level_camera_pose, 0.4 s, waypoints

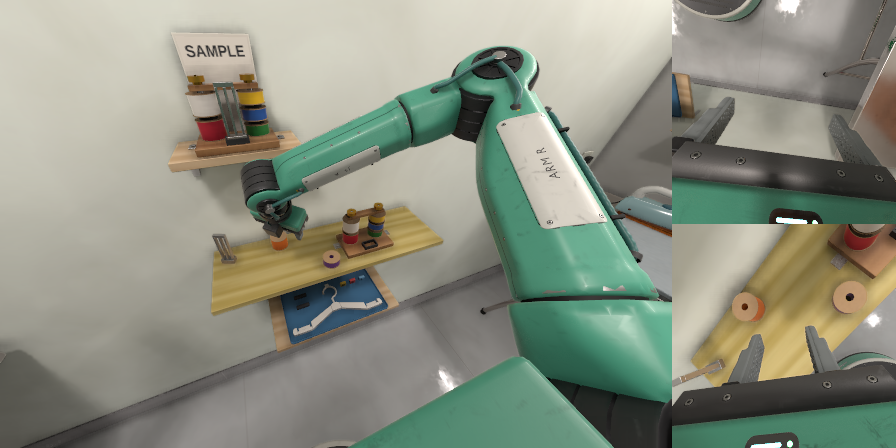R -120 374 441, 2 88 47, 94 14 -30, 49. L -519 336 45, 0 100 0, -93 0 -36, 110. Base. Head -21 38. Camera 511, 0 62 78, 100 0 0
R470594360502588547594514470049 L370584261500600500407500464110 B500500500 E500500

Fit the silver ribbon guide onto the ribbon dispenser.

R434597352502573568599506490049
